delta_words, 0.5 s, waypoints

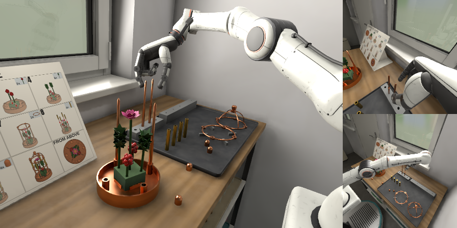R -51 224 868, 3 89 -45, -100 3 -2, 27, tips 21 32 177, 22 100 178, 9 62 106, -14 57 94, -30 55 84. Base. Camera 412, 4 36 93, 99 -11 0

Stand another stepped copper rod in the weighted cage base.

R right 5 down 22 away 21 tipaway 1 cw 2 tipleft 2 close 1t500500500i499500500m500500500r500500500l500500500 B500500500
